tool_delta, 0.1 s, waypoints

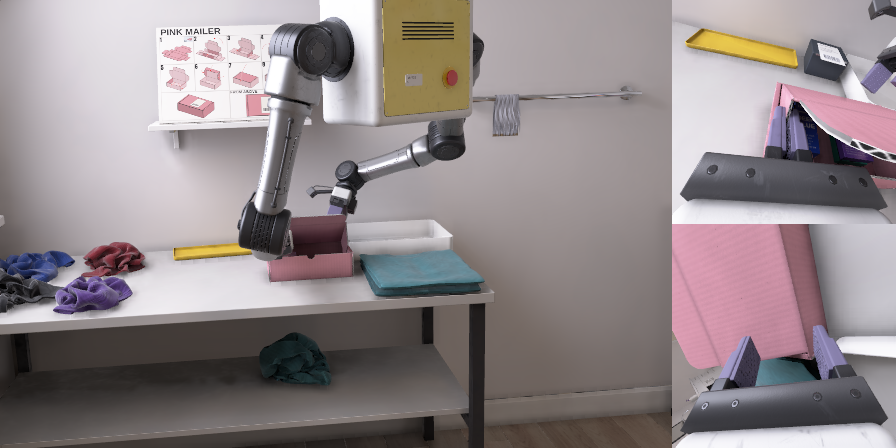R -24 473 2210, -33 74 -59, -1 62 78, 65. L -190 484 2060, -15 24 96, 99 -4 16, 2. Base. Camera 591, -1 21 98, 100 3 0

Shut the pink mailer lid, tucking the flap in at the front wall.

R513506510511490496500 L500500499500500500501 B500500500
